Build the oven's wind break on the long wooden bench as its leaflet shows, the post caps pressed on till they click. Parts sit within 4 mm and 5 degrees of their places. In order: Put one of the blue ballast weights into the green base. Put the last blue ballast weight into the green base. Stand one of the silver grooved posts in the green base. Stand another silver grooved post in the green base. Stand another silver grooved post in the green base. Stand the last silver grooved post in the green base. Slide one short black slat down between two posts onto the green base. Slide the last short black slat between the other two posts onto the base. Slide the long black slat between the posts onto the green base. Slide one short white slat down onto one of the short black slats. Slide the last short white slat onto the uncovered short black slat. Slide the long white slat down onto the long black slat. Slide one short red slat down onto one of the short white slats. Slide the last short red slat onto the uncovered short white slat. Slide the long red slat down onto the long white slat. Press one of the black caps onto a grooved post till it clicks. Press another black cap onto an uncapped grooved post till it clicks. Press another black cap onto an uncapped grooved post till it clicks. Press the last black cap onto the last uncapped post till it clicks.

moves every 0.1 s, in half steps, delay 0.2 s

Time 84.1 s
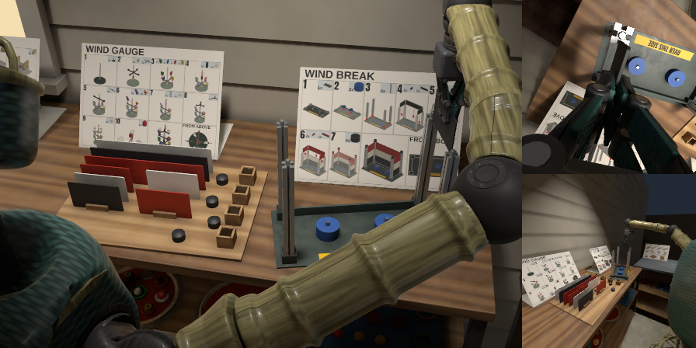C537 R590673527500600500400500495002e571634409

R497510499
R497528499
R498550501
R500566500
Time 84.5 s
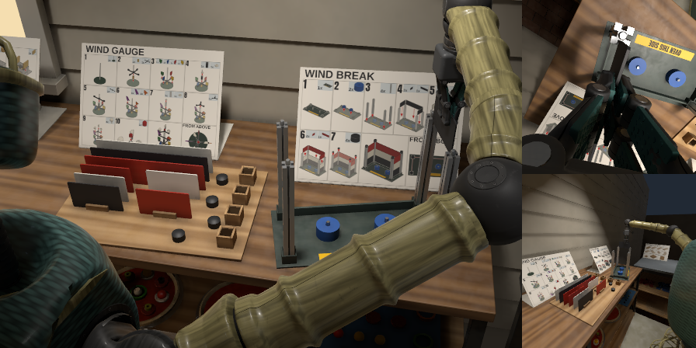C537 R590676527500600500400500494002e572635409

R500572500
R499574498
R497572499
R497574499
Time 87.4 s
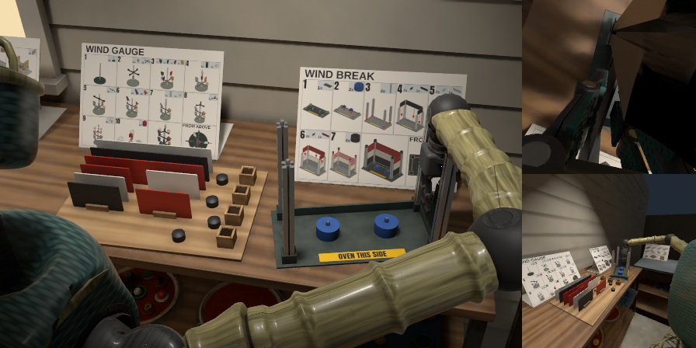C537 R590733527500600500400500495016e579656408

hold
R500498500
R502498499
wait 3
R497486499
R497470499
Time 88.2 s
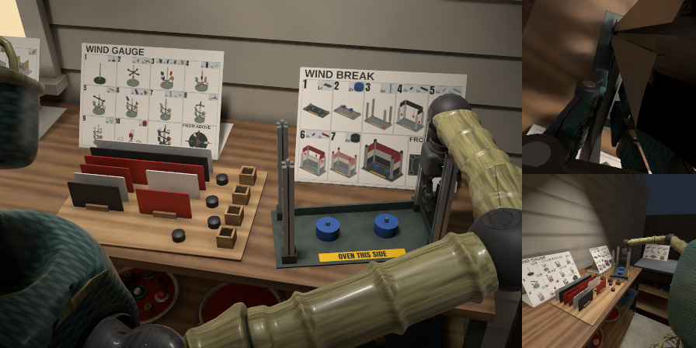C537 R590733527500600500400500495016e579656408

R498442501
R498418501
R498398501
R494392499
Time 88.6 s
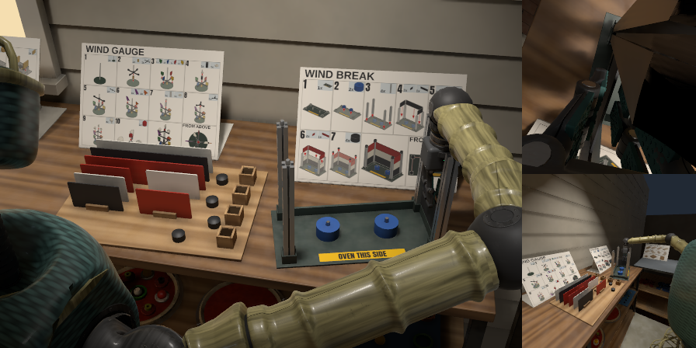C537 R590724527500600500400500495016e578652407

R486390500
R471396503500498500510
R443416509499492498500
R418434514499484498500
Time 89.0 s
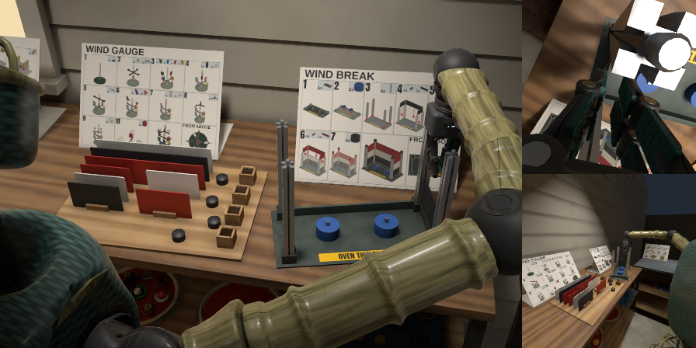C537 R588702527500600500400500495017e576643406

R400456516498480501500e487478516
R395470515498478501500e488484518
R393478513500480500500
R392476514500480500500
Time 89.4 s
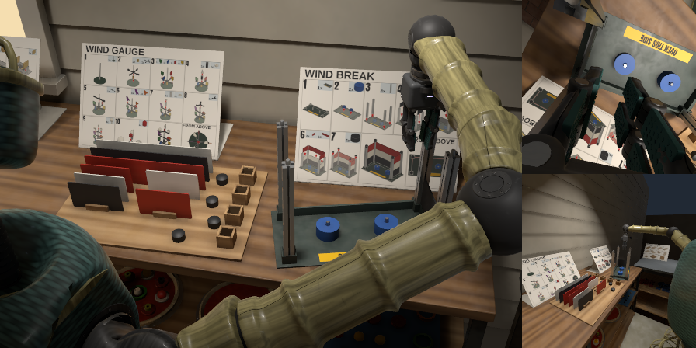C537 R571689529500600500401500483026e572637410

R390476515498480501500
R388478517498480501500
R391480517501480502500
R392478514501480502500
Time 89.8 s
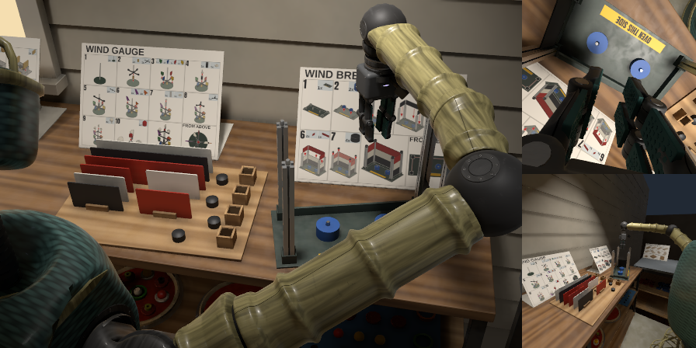C537 R548684533501600499405501468026e568632415

R393476513500482500500
R392478514498482501500e474480541
R391482517499480503500
R393488516501480502500
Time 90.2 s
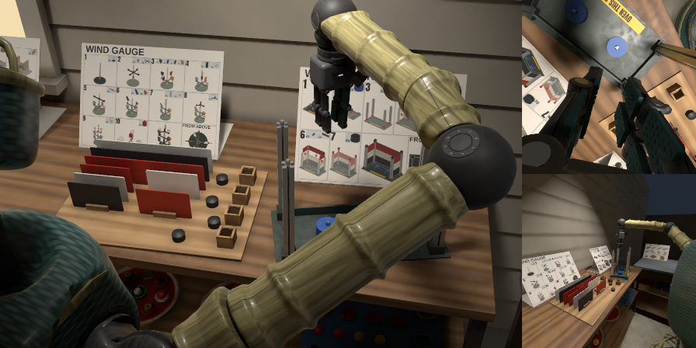C537 R525680536501600500411501455026e563626423

R392496514500480500500
R389508514500480500500
R393524516498480501500
R397534515499480503500
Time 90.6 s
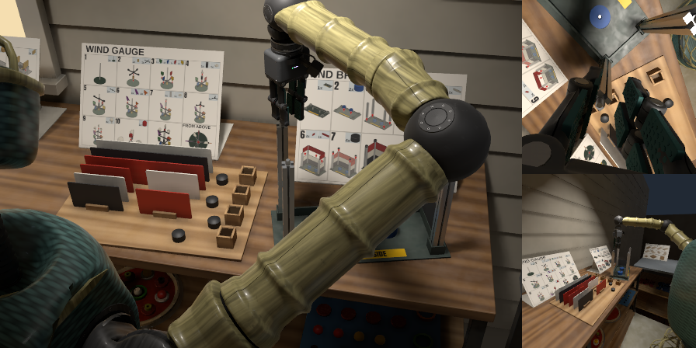C537 R501678539501600499419501442026e555622434

R399540514501480502500
R399542514501480502500
R399542514500480500500e464514562
R399542514500480500500e460514563
